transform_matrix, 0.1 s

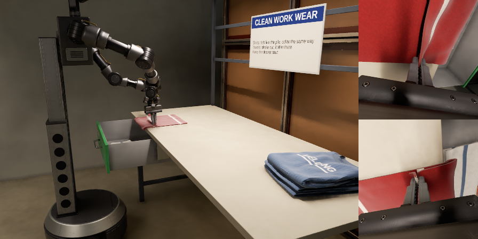R 494 -122 846, 4 0 -100, -100 -6 -4, 5. L 505 135 854, -30 -1 -95, -95 -5 30, 3. Base. Camera 104 -1963 1340, 29 93 -24, 95 -30 -1
right matrix: 0.064 -0.997 0.042 0.494 -0.998 -0.064 -0.001 -0.122 0.004 -0.042 -0.999 0.846; gripper: 0.005
left matrix: 0.052 -0.953 -0.299 0.505 -0.999 -0.050 -0.013 0.135 -0.002 0.300 -0.954 0.854; gripper: 0.003
base: 0.000 0.000 0.000

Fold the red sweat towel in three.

right matrix: 0.064 -0.997 0.042 0.494 -0.998 -0.064 -0.001 -0.122 0.004 -0.042 -0.999 0.847; gripper: 0.000
left matrix: 0.051 -0.953 -0.297 0.504 -0.999 -0.050 -0.012 0.135 -0.003 0.297 -0.955 0.855; gripper: 0.005
